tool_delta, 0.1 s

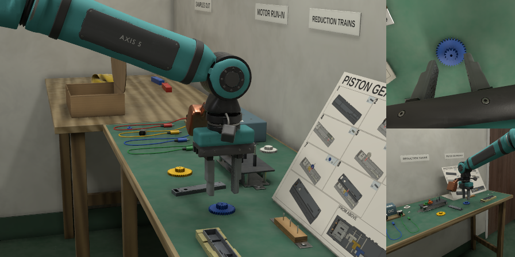R 60 392 1084, 0 100 0, -96 0 -27, 40. Base. Camera 439, 0 24 97, 100 0 0

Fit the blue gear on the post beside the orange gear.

R500501511500500499500 B500500500
